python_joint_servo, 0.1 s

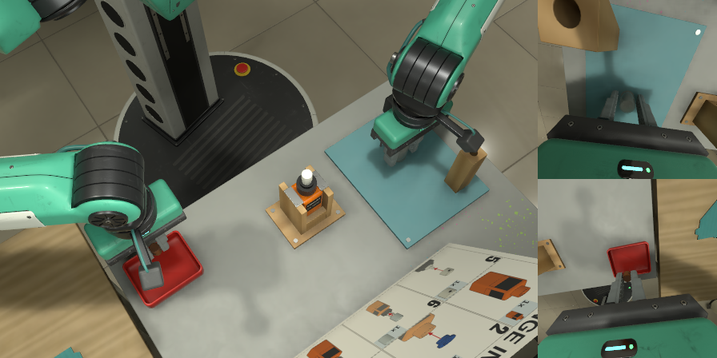R joints 124 90 -126 136 -91 88 -120, 365 -402 99, 0 1 -100, -26 -97 -1, 14. L joints 95 14 -109 98 -88 72 -111, 527 -24 26, 0 0 -100, -26 -97 0, 34. Torso joints 560. Camera 681 -474 856, -31 30 -90, 76 65 -4
right.servo_j([2.158, 1.577, -2.195, 2.367, -1.596, 1.543, -2.088])
right.gripper.move(0.014)
left.servo_j([1.663, 0.238, -1.899, 1.715, -1.531, 1.249, -1.944])
left.gripper.move(0.034)
torso.move(0.560)

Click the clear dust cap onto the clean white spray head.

right.gripper.move(0.000)
left.servo_j([1.663, 0.239, -1.899, 1.716, -1.530, 1.250, -1.943])
left.gripper.move(0.000)
